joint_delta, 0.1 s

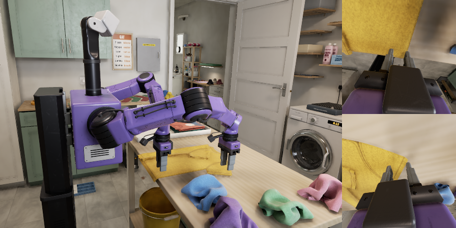R joints 116 29 46 79 -37 -80 57, 587 -211 882, -1 0 -100, 0 -100 0, 40. L joints 112 -5 72 103 -49 -80 124, 307 -118 882, 0 1 -100, 0 -100 -1, 32. Torso joints 699. Base. Camera -40 -996 1357, 39 89 -24, 92 -40 2

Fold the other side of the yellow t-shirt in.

R473488499486479531492500 L477480480486467526500500 B500500500
